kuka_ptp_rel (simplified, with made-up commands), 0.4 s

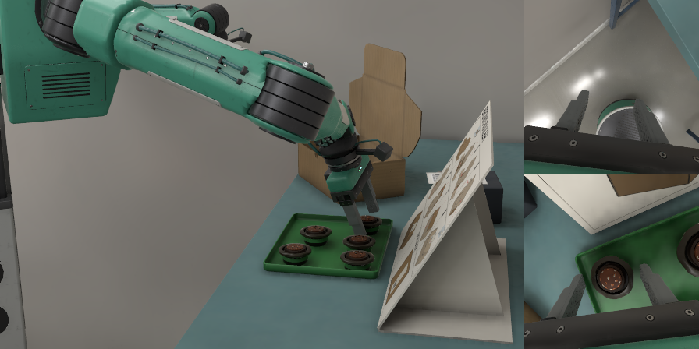R joints 67 52 -94 109 -132 64 -67, 577 -252 913, 36 0 -93, -66 -70 -26, 74. L joints 45 69 -53 123 65 -86 57, 492 361 1026, 19 3 -98, 15 -99 0, 60. Torso joints 765. Base. Camera -114 -1681 1475, 31 91 -29, 95 -33 -2

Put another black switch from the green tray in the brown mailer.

R: PTP_REL {A1 -0.30, A2 -0.14, A3 -0.04, A4 -0.45, A5 0.01, A6 -0.44, A7 -0.12}
L: PTP_REL {A1 0.03, A2 -0.07, A3 -0.01, A4 -0.07, A5 0.00, A6 -0.05, A7 -0.03}
